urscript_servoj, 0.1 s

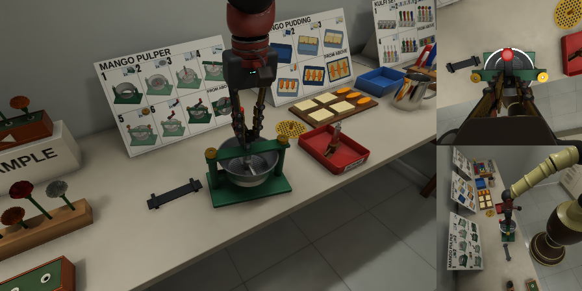R joints 3 16 29 85 0 50 5, 631 -28 180, 1 0 -100, -15 -99 -1, 25. Torso joints 255. Base. Camera 256 168 506, 72 -24 -65, -37 -93 -7
servoj([0.0503, 0.2788, 0.5008, 1.4797, 0.0078, 0.8721, 0.0948])
rq_move(207)
set_torso([0.255])
set_base([0.000, 0.000, 0.0000])

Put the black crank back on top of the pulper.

servoj([0.0500, 0.2840, 0.5055, 1.4797, 0.0077, 0.8612, 0.0949])
rq_move(222)
